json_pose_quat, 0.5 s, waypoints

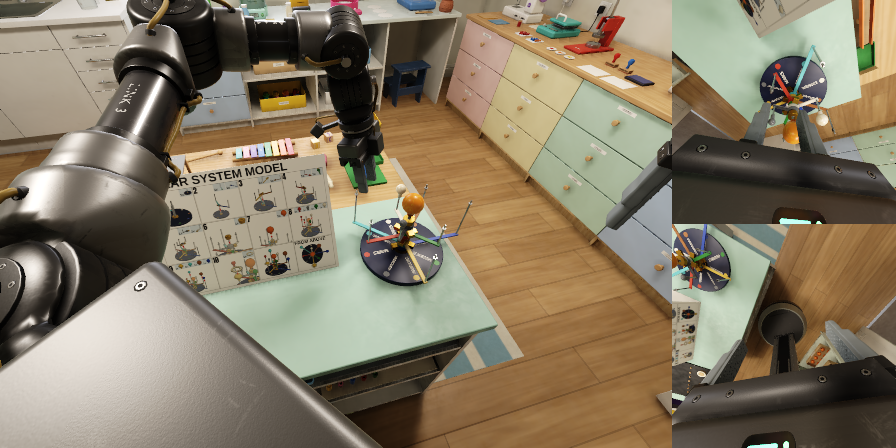R 441 -120 471, 0 0 -100, 0 -100 0, 110. L 575 295 248, 4 -24 -97, 99 16 1, 37. Base. Head 36 48. Camera 114 47 683, 54 39 -74, 59 -81 0
{"right": {"position": [0.441, -0.120, 0.471], "rotation": [0.000, 1.000, 0.000, 0.000], "gripper": 0.110}, "left": {"position": [0.575, 0.295, 0.248], "rotation": [0.095, 0.645, 0.754, -0.077], "gripper": 0.037}, "base": [0.000, 0.000, 0.000], "head": [0.629, 0.839]}

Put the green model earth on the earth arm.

{"right": {"position": [0.441, -0.121, 0.471]}, "left": {"position": [0.442, 0.362, 0.226], "rotation": [0.099, 0.645, 0.752, -0.087]}}
